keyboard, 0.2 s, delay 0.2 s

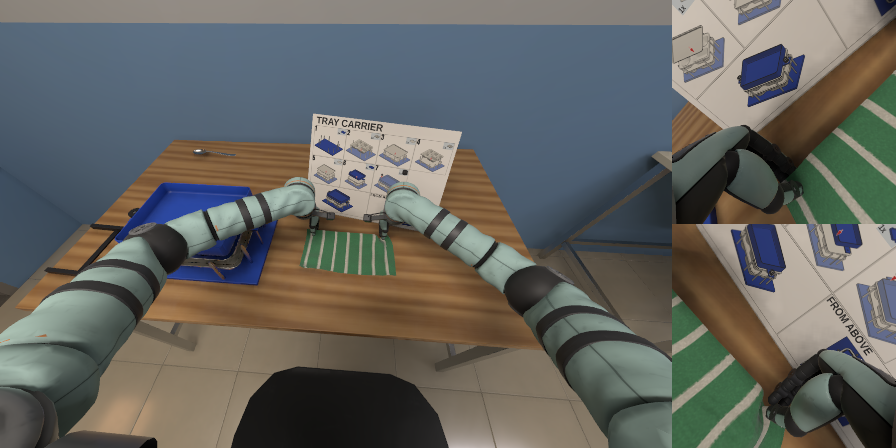R 141 569 411, -2 97 -26, 8 26 96, 0, tips 12 29 103, 18 40 104, 4 43 105. L -75 570 429, -2 97 -26, -8 -26 -96, 2, tips 13 -28 103, 18 -42 105, 4 -43 105. Base. Head 4 44. Camera 582, -1 78 62, 100 1 0

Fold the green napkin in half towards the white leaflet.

R> d1 f1 w3 z26 index 0 3 0 middle 0 2 0 L> w3 z25 index -1 -4 0 middle 0 -3 0
